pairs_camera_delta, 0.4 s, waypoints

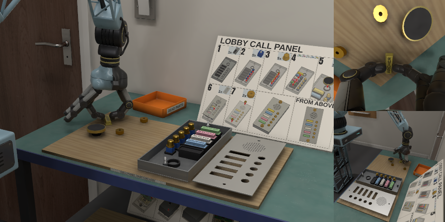R -192 24 1463, -9 94 33, -96 1 -28, 12, tips 0 -19 158, 30 125 157, 0 16 160, -30 122 160. Camera 557, 1 -94 -35

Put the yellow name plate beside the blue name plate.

position x=+0 y=-3 z=-2 rotation rx=+0.0 ry=+0.4 rz=+0.3 grip=-7 thumb thumb_x=+0 thumb_y=+3 thumb_z=-1 index index_x=+0 index_y=-7 index_z=+6 middle middle_x=+0 middle_y=-5 middle_z=-2 ring ring_x=+0 ring_y=-4 ring_z=+3
